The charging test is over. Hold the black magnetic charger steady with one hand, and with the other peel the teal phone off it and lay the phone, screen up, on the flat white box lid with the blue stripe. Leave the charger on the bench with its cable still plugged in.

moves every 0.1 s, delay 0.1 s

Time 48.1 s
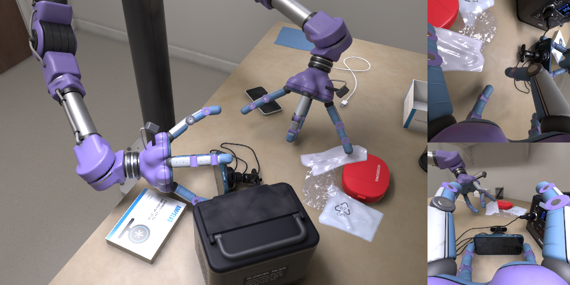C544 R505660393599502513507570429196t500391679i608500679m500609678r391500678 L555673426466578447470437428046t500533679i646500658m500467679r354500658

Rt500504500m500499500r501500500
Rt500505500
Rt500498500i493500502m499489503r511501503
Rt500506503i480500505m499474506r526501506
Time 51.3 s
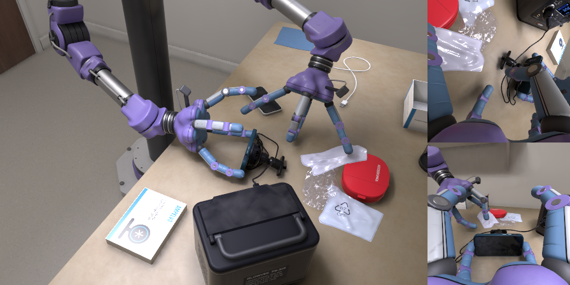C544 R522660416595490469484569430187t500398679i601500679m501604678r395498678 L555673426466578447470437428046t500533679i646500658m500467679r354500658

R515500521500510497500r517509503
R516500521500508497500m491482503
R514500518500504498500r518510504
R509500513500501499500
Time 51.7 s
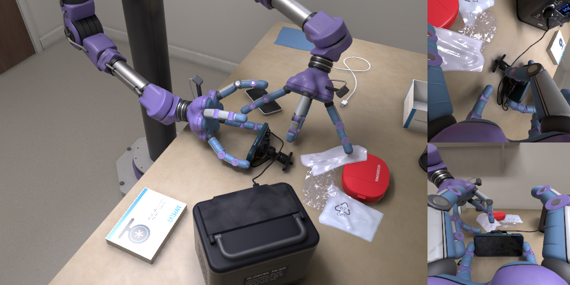C544 R529661425589487457477570432186t500398679i601500679m501604678r396498678 L555673426466578447470437428046t500533679i646500658m500467679r354500658

R505500507m490481504r518510504
Rr519511504
Rm490480504r520511504
hold
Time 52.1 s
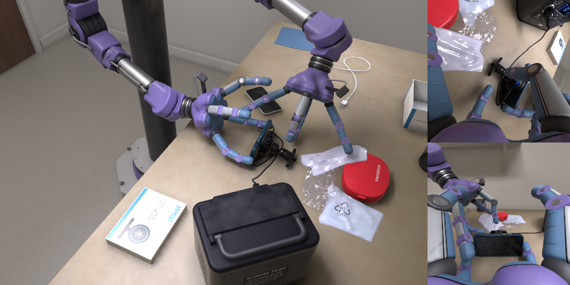C544 R530661426589487457477570432187t500398679i601500679m501604678r396498678 L555673426466578447470437428046t500533679i646500658m500467679r354500658

R500499501m489479504r521512504
hold
Rm489478504r522513504
hold
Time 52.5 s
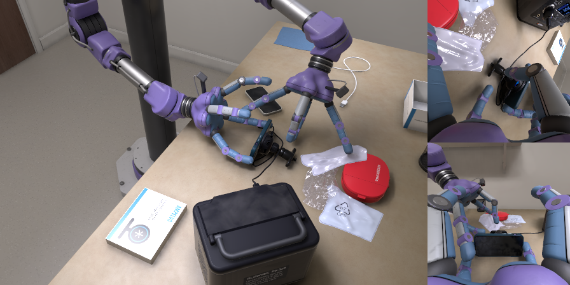C544 R530661427589487457478570432187t500398679i601500679m501604678r396498678 L555673426466578447470437428046t500533679i646500658m500467679r354500658

Rm488477504 L498501499
Rr523513504 L495502498
Rr523514504 L491504496501500499500
Rm487476504r524514504 L487507494
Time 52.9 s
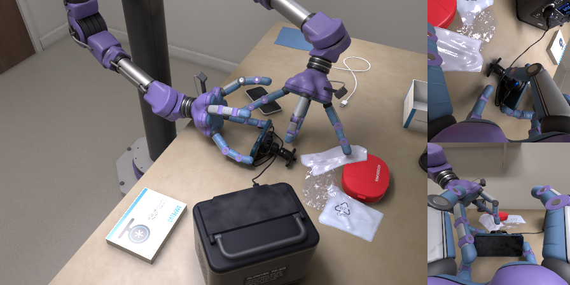C544 R530661427589487457478570432187t500398679i601500679m501604678r396498678 L553674425466578447469438428046t500533679i646500658m500467679r354500658

L484508492
Rm487475504r524515504 L484509493
Rr525515504 L487507494500499500500
Rm486474504 L491505495
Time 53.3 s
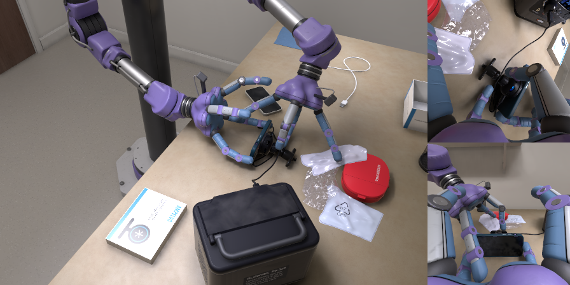C544 R530661427589487457478570432187t500398679i601500679m501604678r396498678 L547678422467578447470438427046t500533679i646500658m500467679r354500658

R500500500r525516504 L495503497
Rm486473504r526516504
Rm485473504
Rm485472504r526517504 Lt500495500m500506500
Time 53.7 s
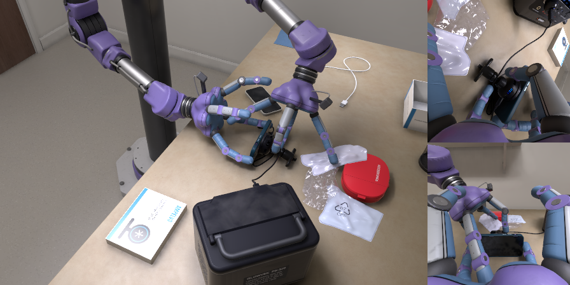C544 R530661427589487457478570432187t500398679i601500679m501604678r397498678 L546678421467578447470438427046t500533679i646500658m500467679r354500658

Lt500489500m500512500
Rm485471504r527518504 Lt500489500m500513500
Rm484471504 Lt500488500m500514499
Rm484470504 Lt500498499m500506497
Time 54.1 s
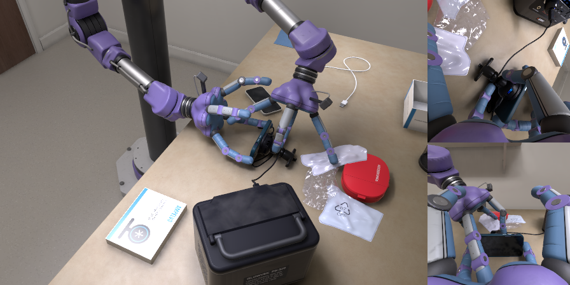C544 R530661427589487457478570432187t500398679i601500679m502604678r397498679 L546678421467578447470438427028t500523680i646500658m500475681r354500658

Rm483470504r527518503 Lt500492496i496500503m500514493r504500503
Rm483469504r527519503 Lt500485492i492500506m500523488r508500506
Rr528519503 Lt500482492i492500506m500527486r508500506
Rm482468504 Lt500483492i492500506r508500506
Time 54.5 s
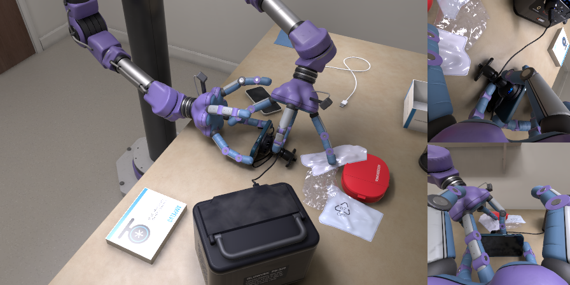C544 R530661427589487457478570432187t500398679i601500679m502604678r397498679 L546678421467578447470438427026t500521679i639500663m500476681r361500663

Rr528520503 Li492500506r508500506
Rm482467504 Li492500505r508500505
Rm481467504 Li492500505r508500505
Rm481466504 Li492500505r508500505
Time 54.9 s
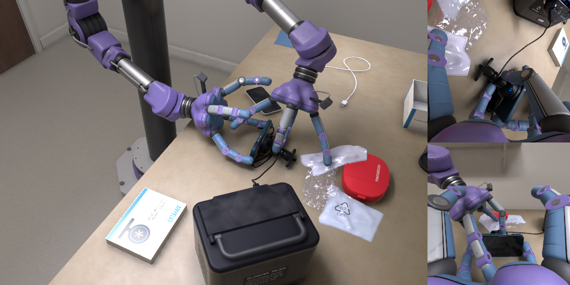C544 R530661427589487457478570432187t500398679i601500679m502604678r397499679 L546678421467578447470438427025t500521679i631500668m500476681r369500668

Rr529521502 Li492500504r508500504
Rm480465504 Li492500504r508500504
Li493500504r507500504
Rr530522502
